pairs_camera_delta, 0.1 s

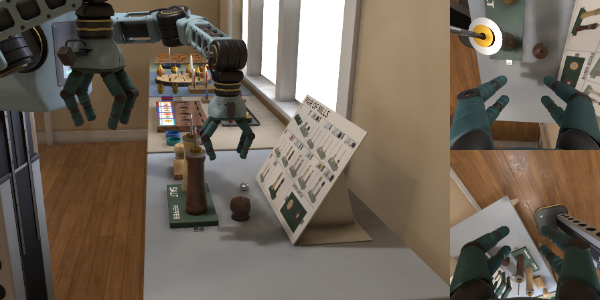R -212 -56 817, -1 95 31, -95 -11 30, 48, tips 18 -32 131, 19 32 131, -19 32 131, -19 -32 131. L 3 3 1102, -2 95 31, 98 -5 19, 56, tips 19 36 131, 19 -36 131, -19 -35 131, -19 36 131. Base. Camera 542, 1 -95 -31

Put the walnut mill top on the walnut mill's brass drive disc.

R: position x=+0 y=+0 z=+0 grip=-1 thumb thumb_x=+0 thumb_y=+0 thumb_z=+0 index index_x=+0 index_y=+0 index_z=+0 middle middle_x=+0 middle_y=+0 middle_z=+0 ring ring_x=+0 ring_y=+0 ring_z=+0 | L: position x=+29 y=+44 z=+44 rotation rx=-0.2 ry=+0.2 rz=-0.6 grip=-1 thumb thumb_x=+0 thumb_y=+1 thumb_z=+0 index index_x=+0 index_y=-1 index_z=+0 middle middle_x=+0 middle_y=-2 middle_z=+0 ring ring_x=+0 ring_y=+1 ring_z=+0 | base forward=+0 left=+0 turn_left=+0.0
